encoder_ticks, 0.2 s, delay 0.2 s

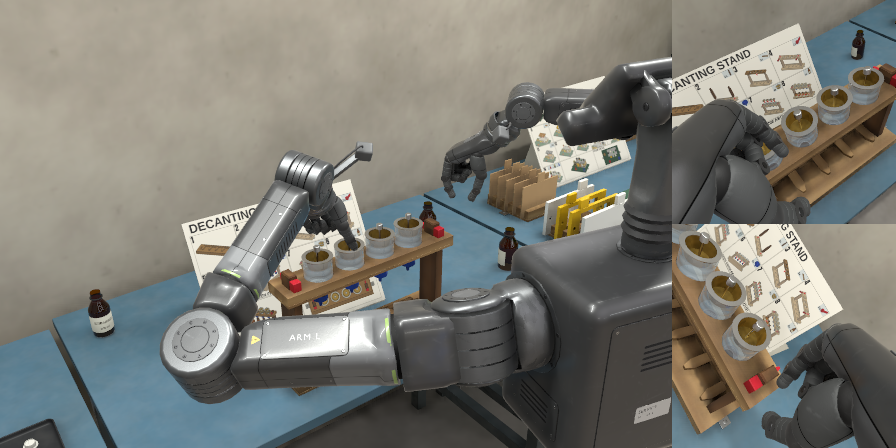R joints 111 31 -103 85 101 -51 9, 558 -59 326, 3 1 -100, 70 71 3, 13, tips 15 27 124, 15 67 126, 6 43 74, -10 40 66, -21 39 59. L joints 70 68 -45 120 82 -74 57, 440 234 347, 0 -42 -91, -100 0 0, 26, tips 15 -18 124, 15 -75 126, 6 -43 74, -10 -41 66, -22 -39 59. Torso joints 338. Base. Camera -562 572 910, 85 -27 -45, -33 -94 -4
3315,2401,876,3019,3201,1465,2151,13,15,27,124,15,67,126,6,43,74,-10,40,66,-21,39,59,2845,2827,1537,3411,2981,1201,2692,26,15,-18,124,15,-75,126,6,-43,74,-10,-41,66,-22,-39,59,338,0,0,2048

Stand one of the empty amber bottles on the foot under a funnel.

3282,2470,863,3050,3152,1544,2245,25,15,19,124,15,75,126,6,43,73,-10,41,66,-21,39,59,2846,2826,1537,3411,2980,1201,2693,26,15,-18,124,16,-75,125,6,-44,74,-10,-41,65,-21,-39,59,338,0,0,2048
